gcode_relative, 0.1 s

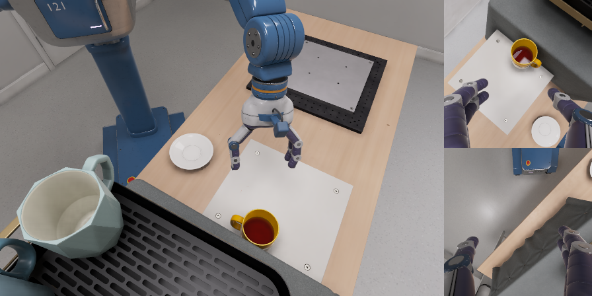R 663 -225 1117, 1 0 -100, 0 100 0, 126, tips 0 -75 146, 12 74 147, -12 74 147. L 710 362 1053, 35 -6 -93, -14 -99 1, 97, tips 0 58 145, 12 -57 146, -12 -57 146. Camera 956 208 1508, -54 15 -83, 25 97 0

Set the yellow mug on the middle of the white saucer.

T2 G91 G1 X16.8 Y-5.4 Z-12.1 A0.1 B-1.7 C-0.7 S98.2
